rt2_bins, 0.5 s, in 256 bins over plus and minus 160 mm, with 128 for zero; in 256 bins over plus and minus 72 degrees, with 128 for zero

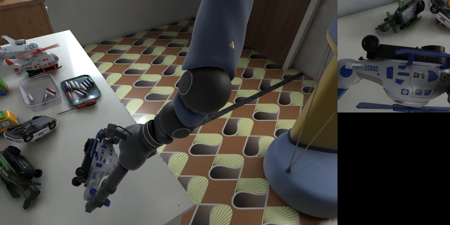R 701 -957 850, 16 -70 -69, -97 -23 0, 152, tips 0 -98 173, 15 97 174, -15 93 176. Camera 983 -726 1378, -69 -14 -71, -22 98 2

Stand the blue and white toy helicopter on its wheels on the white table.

0 128 135 153 154 93 114 0 128 128 128 128 128 128 128 128 128
